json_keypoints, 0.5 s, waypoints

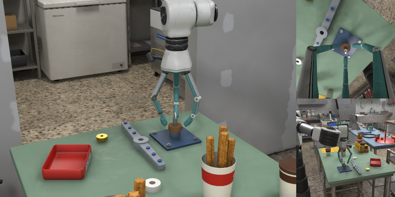R 419 -111 61, 0 0 -100, -99 -16 0, 53, tips 0 -33 199, 29 17 199, -29 16 199. Base. Camera 784 868 522, -26 -90 -36, -96 28 -1
{"arm": {"points": [419.2, -111.5, 181.3, 455.3, -105.7, 61.3, 382.9, -117.2, 61.3], "thumb": [0.0, -33.2, 199.1], "index": [28.6, 16.8, 199.3], "middle": [-28.6, 16.5, 199.1]}, "base": [0.0, 0.0, 0.000]}

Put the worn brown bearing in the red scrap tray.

{"arm": {"points": [418.9, -112.0, 163.1, 455.0, -106.1, 43.1, 383.3, -117.6, 43.0], "thumb": [0.0, -32.7, 199.1], "index": [28.3, 16.1, 199.5], "middle": [-28.5, 16.1, 199.2]}}
